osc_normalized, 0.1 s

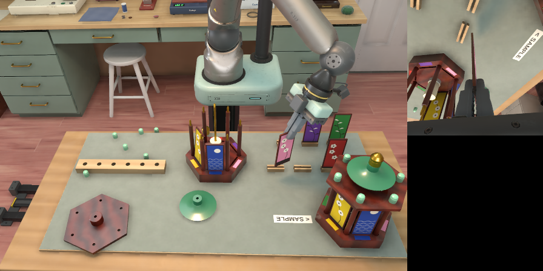R 492 176 188, 13 -38 -91, 89 46 -6, 3. Camera 1188 8 820, -74 -6 -67, -5 100 -4

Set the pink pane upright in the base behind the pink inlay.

[0.017, -0.067, 0.011, -0.013, 0.019, 0.099, 1.00]
